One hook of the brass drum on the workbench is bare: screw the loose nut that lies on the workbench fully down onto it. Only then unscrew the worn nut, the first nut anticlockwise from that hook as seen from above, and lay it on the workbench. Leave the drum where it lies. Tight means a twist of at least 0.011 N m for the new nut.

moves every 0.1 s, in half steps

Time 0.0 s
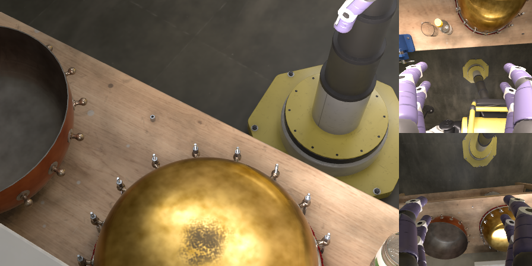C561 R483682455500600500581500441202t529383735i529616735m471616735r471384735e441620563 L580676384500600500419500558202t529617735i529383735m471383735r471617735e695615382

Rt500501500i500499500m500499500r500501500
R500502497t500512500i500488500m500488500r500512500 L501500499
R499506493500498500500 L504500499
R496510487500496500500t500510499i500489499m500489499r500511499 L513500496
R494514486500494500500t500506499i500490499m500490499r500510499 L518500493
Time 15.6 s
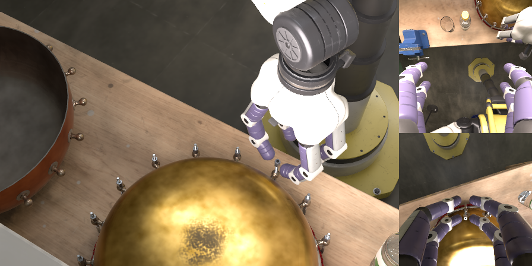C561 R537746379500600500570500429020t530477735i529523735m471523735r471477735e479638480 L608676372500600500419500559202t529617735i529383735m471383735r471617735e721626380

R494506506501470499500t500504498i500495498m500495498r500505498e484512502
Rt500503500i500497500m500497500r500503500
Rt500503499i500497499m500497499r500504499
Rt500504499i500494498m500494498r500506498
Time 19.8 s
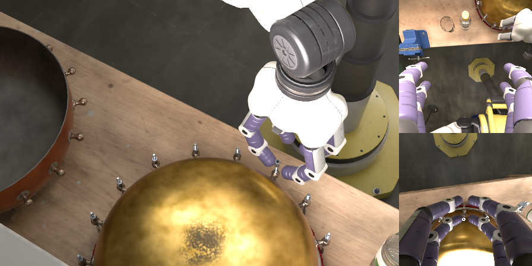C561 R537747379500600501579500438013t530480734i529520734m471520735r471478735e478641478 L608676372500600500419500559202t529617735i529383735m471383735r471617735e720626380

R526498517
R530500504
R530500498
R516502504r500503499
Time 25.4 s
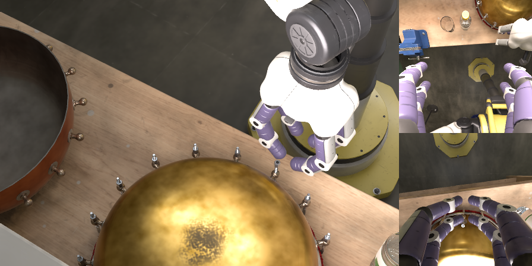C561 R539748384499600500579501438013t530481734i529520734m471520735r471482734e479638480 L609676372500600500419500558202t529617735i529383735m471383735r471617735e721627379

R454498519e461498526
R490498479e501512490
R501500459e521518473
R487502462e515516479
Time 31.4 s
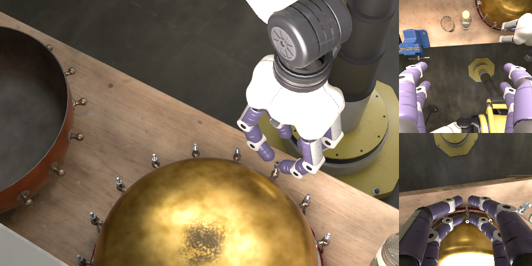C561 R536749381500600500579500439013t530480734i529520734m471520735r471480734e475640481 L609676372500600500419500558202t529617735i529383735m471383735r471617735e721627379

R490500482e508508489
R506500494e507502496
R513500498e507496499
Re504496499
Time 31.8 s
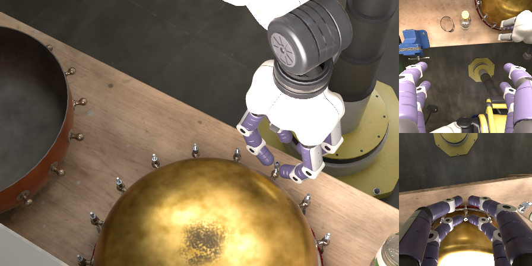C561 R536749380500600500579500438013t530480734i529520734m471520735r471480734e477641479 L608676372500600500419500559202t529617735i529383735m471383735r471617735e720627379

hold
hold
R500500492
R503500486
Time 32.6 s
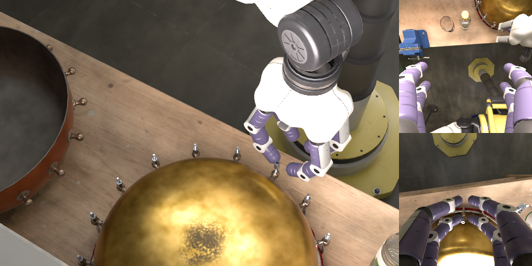C561 R540749381500600499579500438013t530480734i529520734m471520735r471478735e478641479 L608676373500600500419500559202t529617735i529383735m471383735r471617735e721627379

R528500500r500503499e520496494
R514500506r500504499e507496499
R471500530r500504499e468492524
R437500547r500501500e441488546
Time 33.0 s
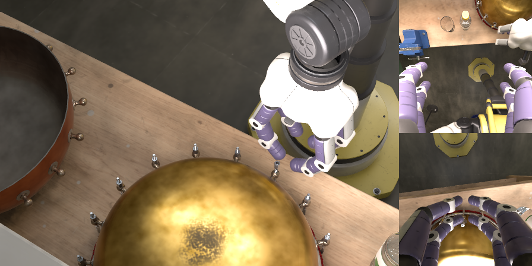C561 R539749384499600500579501438013t530481734i529520734m471520735r471482734e479639479 L609676372500600500419500558202t529617735i529383735m471383735r471617735e721627379

R454500522500500497500r500499500e461498526
R494500477e504512487
R502500458e519518472
R485502461e515516479
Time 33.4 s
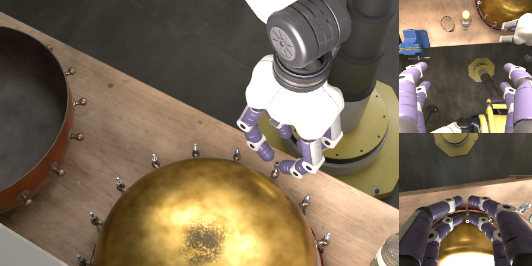C561 R535749381500600500579500439013t530480734i529520734m471521735r471481734e475640481 L609676372500600500419500558202t529617735i529383735m471383735r471617735e721627379

R491502472
R513500481
R524500498
R523500517
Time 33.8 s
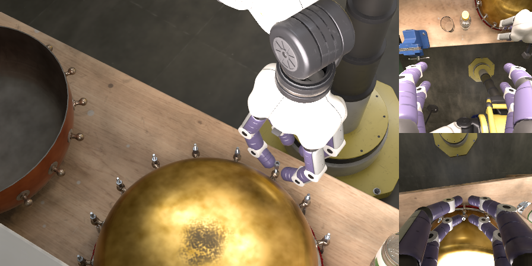C561 R537749379500600501579500438013t530480734i529520734m471520735r471478735e478642478 L608676372500600500419500559202t529617735i529383735m471383735r471617735e720627379

R526500517
R531498505e516492498
R528500500r500503499e518494493
R516502504e507496499
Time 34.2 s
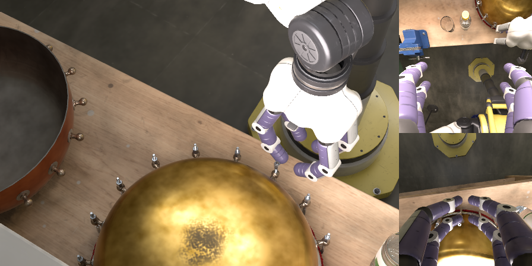C561 R543749381500600500579500438013t530480734i529520734m471520735r471480734e480640478 L609676372500600500419500558202t529617735i529383735m471383735r471617735e721627379

R472500529e471492524
R437502547e441488546
R454498519r500499500
R494498477
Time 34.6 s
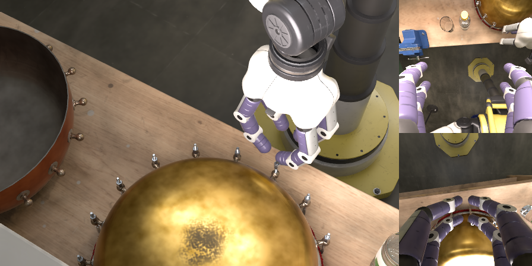C561 R535749386501600499579499438013t530480734i529520734m471520734r471481734e473638484 L608676373500600500419500559202t529617735i529383735m471383735r471617735e721627379

R501500459
R487502459
R493502473e517510483
R513500481e521502487
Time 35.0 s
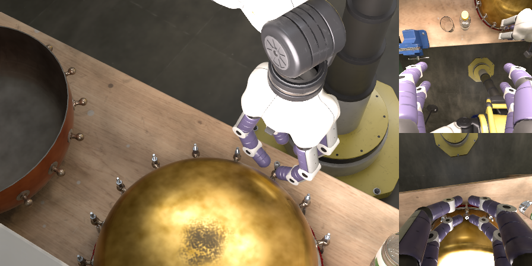C561 R535749379501600500579500438013t530480734i529520734m471520735r471480734e476642479 L608676373500600500419500559202t529617735i529383735m471383735r471617735e721627379

R524500498e514492497
R523500517e506486506
R524500515r500502500e507488504
R530498504
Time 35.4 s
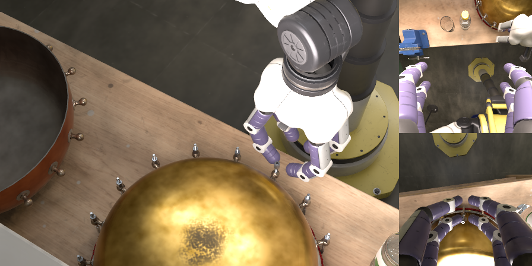C561 R540749381500600500579500438013t530480734i529520734m471520735r471478735e478640479 L608676373500600500419500559202t529617735i529383735m471383735r471617735e721627379

R528500500r500503500
R516500504r500504499
R473500530r500504499e471490524
R438500549r500501500e441486546
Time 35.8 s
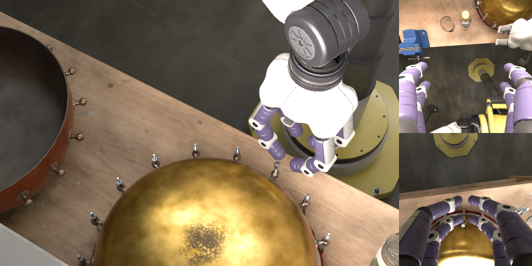C561 R539749384499600500579501438013t530481734i529520734m471520735r471481734e478639480 L609676372500600500419500558202t529617735i529383735m471383735r471617735e721627379

R454500519r500499500e461498526
R491500477e503514489
R502502458e521520473
R487500459e517516477
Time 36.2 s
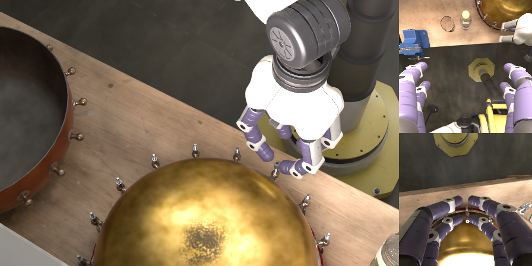C561 R535749381500600500579500439013t530480734i529520734m471521735r471480734e475640481 L609676372500600500419500558202t529617735i529383735m471383735r471617735e721627379

R493500473
R513500481
R524502498
R523502517
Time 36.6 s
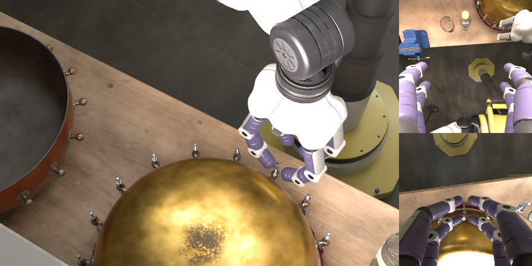C561 R537749379500600501579500438013t530480734i529520734m471520735r471478735e478642478 L608676372500600500419500559202t529617735i529383735m471383735r471617735e720627379

R524500515
R530498504r500503499e517490497
R528500500
R514500506
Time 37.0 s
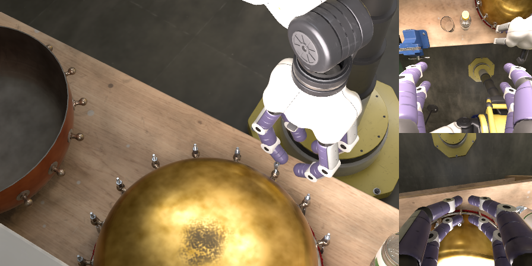C561 R543749381500600500579500438013t530480734i529520734m471520735r471480734e480640478 L609676372500600500419500558202t529617735i529383735m471383735r471617735e721627379

R472500529r500503499
R438500546r500501500e441488546
R454500519r500499500e464496526
R490500479e504510490
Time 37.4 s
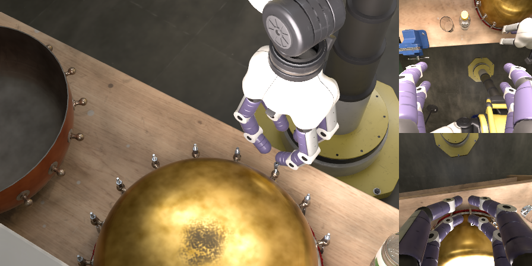C561 R535749386501600499579499438013t530480734i529520734m471520734r471481734e473638484 L608676373500600500419500559202t529617735i529383735m471383735r471617735e721627379

R501500459
R487500462
R493502473
R513500481
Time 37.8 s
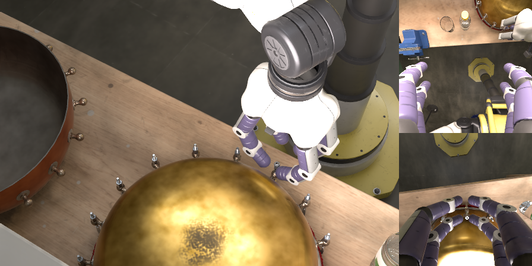C561 R535749379501600500579500438013t530480734i529520734m471520735r471480734e476642479 L608676373500600500419500559202t529617735i529383735m471383735r471617735e721627379

R524500498
R523500517e509484506
R524500515r500502500e510484504
R530498504e516492496
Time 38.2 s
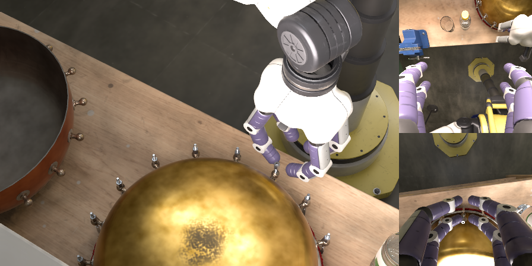C561 R540749381500600500579500438013t530480734i529520734m471520735r471478735e478640479 L608676373500600500419500558202t529617735i529383735m471383735r471617735e721627379

R528500500r500503500e515500493
R516502504e506498500
R473500530r500503499e471492524
R437500547r500501500e441486546
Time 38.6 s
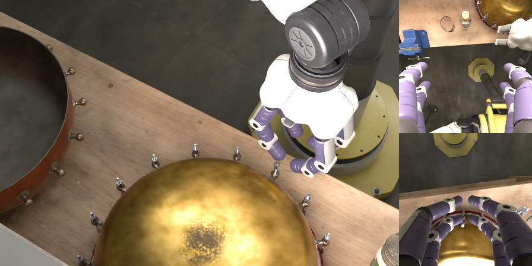C561 R539749384499600500579501438013t530481734i529520734m471520735r471481734e479639479 L609676372500600500419500558202t529617735i529383735m471383735r471617735e721627379

R452500520r500499500
R493498476
R501500459
R487502462
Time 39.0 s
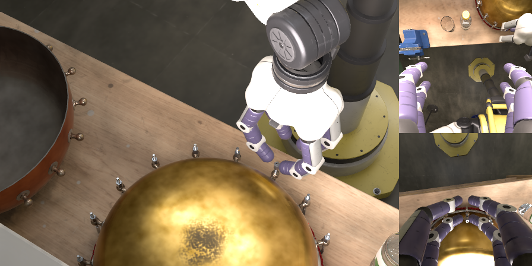C561 R535749381500600500579500439013t530480734i529520734m471521735r471480735e475640481 L609676372500600500419500558202t529617735i529383735m471383735r471617735e721627379

R490502482
R507500493
hold
hold
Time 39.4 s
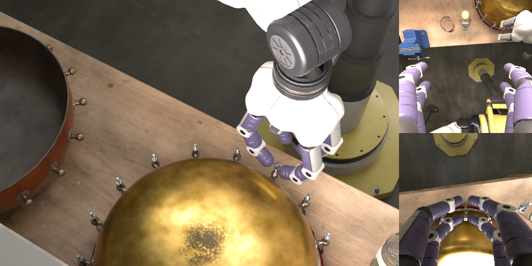C561 R536749380500600500579500438013t530480734i529520734m471520735r471480735e476642479 L608676372500600500419500559202t529617735i529383735m471383735r471617735e720627379

hold
R500500500
R501500499
R504500490e510498496
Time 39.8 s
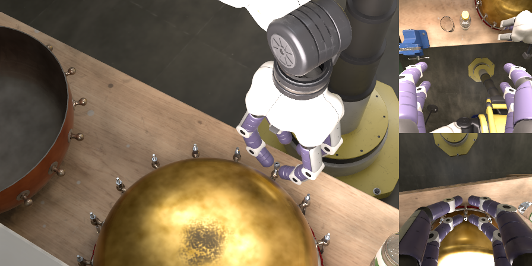C561 R536749379500600500579500438013t530480734i529520734m471520735r471480735e476642479 L608676372500600500419500558202t529617735i529383735m471383735r471617735e721627379

R507500487
R513500501
R517500517
R524500515r500503499
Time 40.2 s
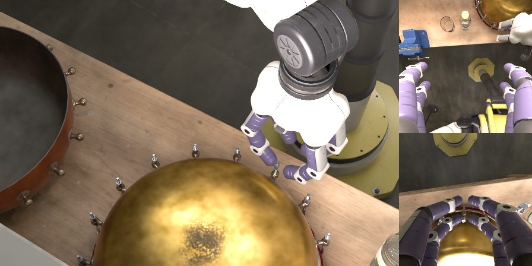C561 R538749380500600500579500438013t530480734i529520734m471520735r471478735e478641478 L608676373500600500419500559202t529617735i529383735m471383735r471617735e721627379

R530500507
R528500500r500504499e518496493
R514500506e510494498
R473500530r500503499e471490524
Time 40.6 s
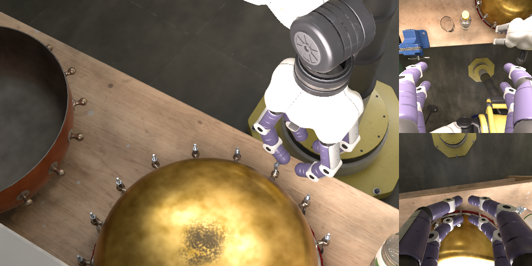C561 R543749382499600500579500438013t530481734i529520734m471520735r471481734e480640478 L609676372500600500419500558202t529617735i529383735m471383735r471617735e721627379

R438502549r500500499e441488546
R454500519r500499500e461498526
R493498476e503514489
R501500459e521518473
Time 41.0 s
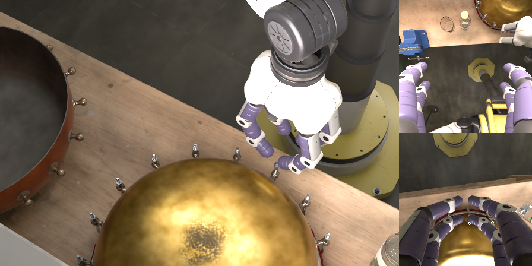C561 R536749383501600499579499439013t530480734i529520734m471520735r471481734e474639482 L608676372500600500419500559202t529617735i529383735m471383735r471617735e721627379

R487502462e515516479
R493500473e514512483
R513500481e517506486
R525500500e513494496
